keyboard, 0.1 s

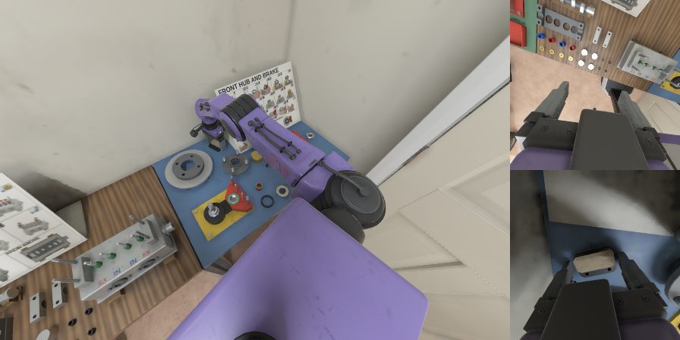R -197 645 589, 0 100 0, 81 0 -59, 84. L -565 280 -121, 0 100 0, 70 0 72, 94. Base. Head -46 56. Camera 659, 0 83 56, 100 0 0

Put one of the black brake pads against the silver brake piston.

R> x40
